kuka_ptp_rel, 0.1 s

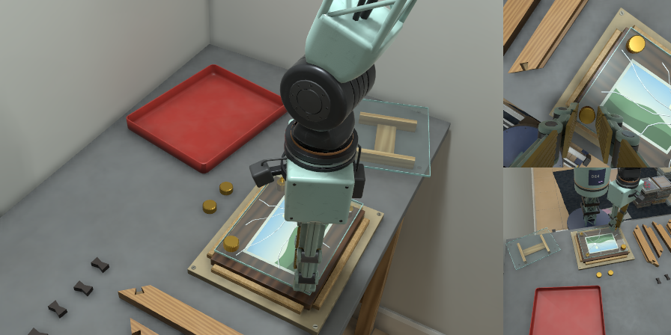R joints 4 39 124 0 17 150, 655 -42 75, 0 0 -100, 44 -90 0, 30. Torso joints 168. Camera 456 507 808, 35 -65 -68, -87 -49 2

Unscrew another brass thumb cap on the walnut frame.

GRIP(0.0)
